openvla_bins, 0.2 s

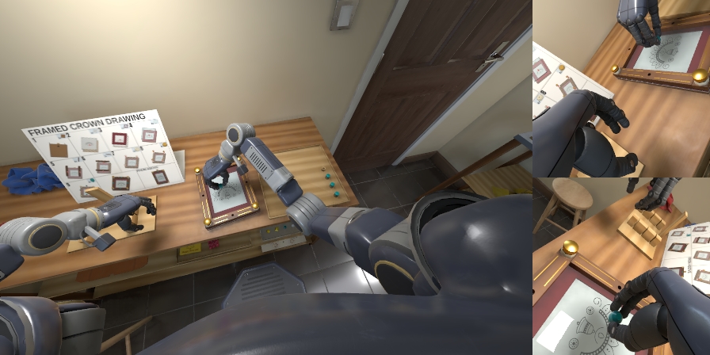R -176 27 681, 1 54 84, -94 28 -18, 11, tips 15 34 125, 24 60 126, 7 59 126, -10 42 59, -21 40 54. L -379 130 556, 1 54 84, -30 81 -51, 34, tips 15 -22 124, 24 -71 126, 6 -71 125, -10 -40 66, -21 -39 60. Base. Head -13 57. Camera 1470, 0 -54 -84

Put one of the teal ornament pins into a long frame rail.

97 136 124 128 128 128 0 128 128 128 128 128 128 128 128 128 128 128 128 128 128 128 128 128 128 128 128 128 92 128 128 128 128 128 128 128 128 128 128 128 128 128 128 128 128 128 128 128 128
